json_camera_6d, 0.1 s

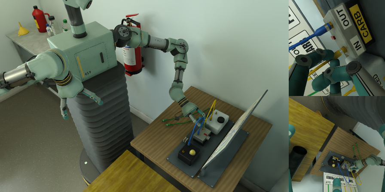R -254 20 885, 12 52 85, 60 -72 35, 142, tips 0 -82 147, 71 41 147, -71 41 147. L 326 166 1262, 58 78 -23, -28 46 84, 20, tips 0 -29 102, 9 -9 146, -9 -9 146. Base. Camera 1890, -4 -72 -69
{"right": {"position": [-0.254, 0.020, 0.885], "rotation": [-0.789, -0.467, 0.399, 0.602, -0.717, 0.352], "gripper": 0.142, "thumb": [0.000, -0.082, 0.147], "index": [0.071, 0.041, 0.147], "middle": [-0.071, 0.041, 0.147]}, "left": {"position": [0.326, 0.166, 1.262], "rotation": [-0.761, 0.426, -0.489, -0.281, 0.463, 0.841], "gripper": 0.020, "thumb": [0.000, -0.029, 0.102], "index": [0.009, -0.009, 0.146], "middle": [-0.009, -0.009, 0.146]}, "base": [0.000, 0.000, 0.000]}

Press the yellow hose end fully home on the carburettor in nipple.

{"right": {"position": [-0.252, 0.021, 0.885], "rotation": [-0.789, -0.467, 0.398, 0.602, -0.717, 0.352], "gripper": 0.142, "thumb": [0.000, -0.082, 0.147], "index": [0.071, 0.041, 0.147], "middle": [-0.071, 0.041, 0.147]}, "left": {"position": [0.328, 0.165, 1.257], "rotation": [-0.760, 0.423, -0.493, -0.299, 0.446, 0.844], "gripper": 0.019, "thumb": [0.000, -0.029, 0.102], "index": [-0.011, 0.004, 0.133], "middle": [0.010, 0.004, 0.133]}, "base": [0.000, 0.000, 0.000]}
